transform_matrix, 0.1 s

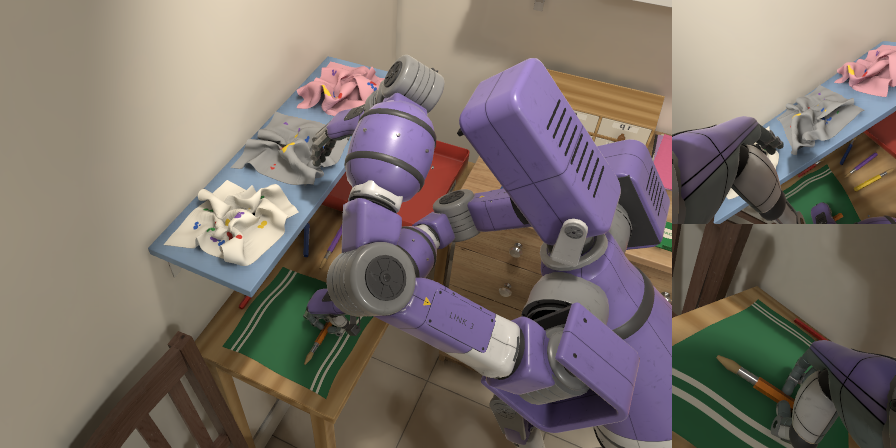R 526 88 1, 0 0 -100, 100 0 0, 2, tips 18 34 106, 18 58 108, 6 44 64, -11 42 57. L 485 9 449, 0 0 -100, -100 0 0, 96, tips 15 12 123, 21 -106 124, 4 -106 125, -13 -107 122. Base. Camera 117 732 1168, 34 -59 -73, -89 -46 -4
right matrix: 0.004 1.000 0.002 0.526 1.000 -0.004 0.003 0.088 0.003 0.002 -1.000 0.001; gripper: 0.002; thumb: 0.018 0.034 0.106; index: 0.018 0.058 0.108; middle: 0.006 0.044 0.064; ring: -0.011 0.042 0.057
left matrix: 0.001 -1.000 0.000 0.485 -1.000 -0.001 -0.001 0.009 0.001 0.000 -1.000 0.449; gripper: 0.096; thumb: 0.015 0.012 0.123; index: 0.021 -0.106 0.124; middle: 0.004 -0.106 0.125; ring: -0.013 -0.107 0.122
base: 0.000 0.000 0.000

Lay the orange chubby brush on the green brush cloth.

right gripper: 0.001
